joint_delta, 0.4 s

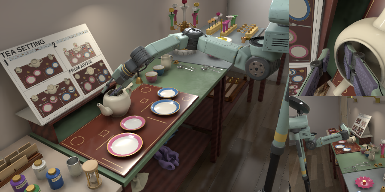R joints 17 101 -86 98 -120 73 159, 823 342 117, 67 24 -70, -67 -22 -71, 28. Torso joints 545. Base. Camera 120 1090 643, 49 -72 -49, -85 -51 -9

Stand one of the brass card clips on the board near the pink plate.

R529535550555543545511500 B500500500
